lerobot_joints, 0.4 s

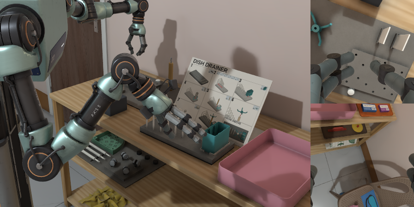R joints 8 14 137 7 -104 62, 505 -285 1112, 65 -9 -75, 41 -79 45, 126, tips 0 -75 146, 12 74 147, -12 74 147. L joints 16 70 51 69 -100 -65, 350 712 1019, -9 -16 -98, -88 48 0, 22, tips 0 20 145, 12 -19 147, -12 -19 147. Torso joints 810. Base. Camera 405 -1125 1606, 2 90 -43, 100 -2 1
{"right_j1.pos": 7.9, "right_j2.pos": 14.0, "right_j3.pos": 136.7, "right_j4.pos": 6.6, "right_j5.pos": -103.6, "right_j6.pos": 61.7, "right_grip.pos": 100, "right_thumb_x.pos": 0.0, "right_thumb_y.pos": -74.9, "right_thumb_z.pos": 145.6, "right_index_x.pos": 11.5, "right_index_y.pos": 73.7, "right_index_z.pos": 146.7, "right_middle_x.pos": -11.5, "right_middle_y.pos": 73.7, "right_middle_z.pos": 146.7, "left_j1.pos": 16.4, "left_j2.pos": 69.8, "left_j3.pos": 50.6, "left_j4.pos": 68.6, "left_j5.pos": -99.7, "left_j6.pos": -65.0, "left_grip.pos": 17, "left_thumb_x.pos": 0.0, "left_thumb_y.pos": 19.9, "left_thumb_z.pos": 145.4, "left_index_x.pos": 11.5, "left_index_y.pos": -19.2, "left_index_z.pos": 146.9, "left_middle_x.pos": -11.5, "left_middle_y.pos": -19.1, "left_middle_z.pos": 146.8, "t1.pos": 810.4, "forward.pos": 0.0, "left.pos": 0.0, "turn_left.pos": 0.0}

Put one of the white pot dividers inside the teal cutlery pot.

{"right_j1.pos": 7.9, "right_j2.pos": 14.0, "right_j3.pos": 136.6, "right_j4.pos": 6.6, "right_j5.pos": -103.6, "right_j6.pos": 61.7, "right_grip.pos": 100, "right_thumb_x.pos": 0.0, "right_thumb_y.pos": -74.9, "right_thumb_z.pos": 145.6, "right_index_x.pos": 11.5, "right_index_y.pos": 73.6, "right_index_z.pos": 146.8, "right_middle_x.pos": -11.5, "right_middle_y.pos": 73.6, "right_middle_z.pos": 146.8, "left_j1.pos": 4.5, "left_j2.pos": 68.7, "left_j3.pos": 46.8, "left_j4.pos": 72.9, "left_j5.pos": -94.9, "left_j6.pos": -83.2, "left_grip.pos": 18, "left_thumb_x.pos": 0.0, "left_thumb_y.pos": 20.2, "left_thumb_z.pos": 145.7, "left_index_x.pos": 11.5, "left_index_y.pos": -19.5, "left_index_z.pos": 147.0, "left_middle_x.pos": -11.5, "left_middle_y.pos": -18.7, "left_middle_z.pos": 146.5, "t1.pos": 810.4, "forward.pos": -0.1, "left.pos": 0.2, "turn_left.pos": 0.0}
